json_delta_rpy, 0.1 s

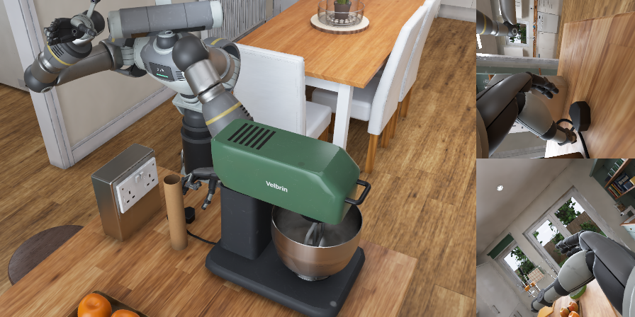R 601 50 490, 49 87 6, 83 -49 27, 81, tips 13 -10 103, 18 89 104, 3 90 105, -11 90 102, -24 88 86. L 566 350 57, 63 -21 -75, 15 98 -14, 66, tips 13 0 105, 20 -79 106, 5 -79 106, -8 -34 55, -18 -33 50. Camera 1406 1001 929, -70 -42 -57, -51 86 -2

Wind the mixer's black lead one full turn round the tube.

{"left": {"position": {"x": 4.4, "y": -1.4, "z": -6.2}, "rotation": {"roll": 0.0, "pitch": -0.7, "yaw": -0.1}, "grip": 0.81, "thumb": {"thumb_x": 0.0, "thumb_y": -1.1, "thumb_z": 0.0}, "index": {"index_x": 0.0, "index_y": 1.2, "index_z": 0.0}, "middle": {"middle_x": 0.0, "middle_y": 1.2, "middle_z": 0.0}}}
